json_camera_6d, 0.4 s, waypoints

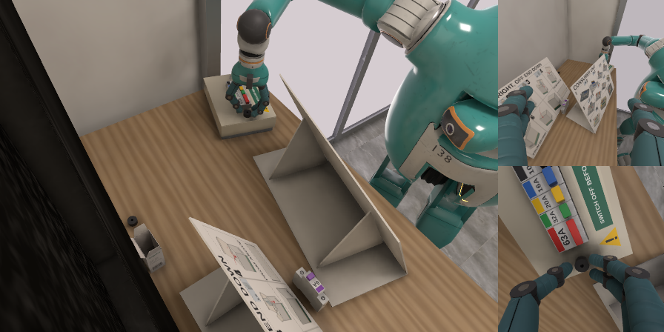R -5 -153 954, -7 63 77, 100 8 2, 22, tips 0 -20 146, 12 19 146, -12 19 147. L 401 96 375, -74 -24 63, 63 -58 51, 126, tips 0 75 145, 12 -74 147, -12 -74 147. Base. Camera 739, 7 -62 -78
{"right": {"position": [-0.005, -0.153, 0.954], "rotation": [0.046, -0.773, 0.632, 0.997, 0.079, 0.023], "gripper": 0.022, "thumb": [0.000, -0.020, 0.146], "index": [0.012, 0.019, 0.146], "middle": [-0.012, 0.019, 0.147]}, "left": {"position": [0.401, 0.096, 0.375], "rotation": [-0.247, -0.775, -0.581, 0.629, -0.585, 0.512], "gripper": 0.126, "thumb": [0.000, 0.075, 0.145], "index": [0.012, -0.074, 0.147], "middle": [-0.012, -0.074, 0.147]}, "base": [0.000, 0.000, 0.000]}

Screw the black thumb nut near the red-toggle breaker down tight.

{"right": {"position": [-0.005, -0.146, 0.960], "rotation": [-0.619, -0.639, 0.457, 0.782, -0.450, 0.432], "gripper": 0.013, "thumb": [0.000, -0.015, 0.146], "index": [0.012, 0.015, 0.146], "middle": [-0.012, 0.014, 0.147]}, "left": {"position": [0.401, 0.096, 0.376], "rotation": [-0.247, -0.775, -0.581, 0.629, -0.585, 0.512], "gripper": 0.126, "thumb": [0.000, 0.075, 0.145], "index": [0.012, -0.074, 0.147], "middle": [-0.012, -0.074, 0.147]}, "base": [0.000, 0.000, 0.000]}
